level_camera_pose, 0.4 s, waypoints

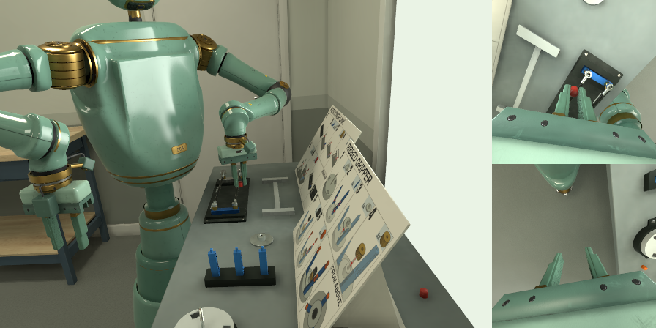R -370 337 576, 0 100 -1, 100 0 -9, 42. L -50 404 987, 1 100 1, -97 1 -26, 15. Base. Camera 508, -3 33 94, 100 8 0
R407584394500600499600500491042 L488601497501600501403501474015 B500500500

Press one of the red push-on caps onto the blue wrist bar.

L483604489500600500404500473000 B500500499
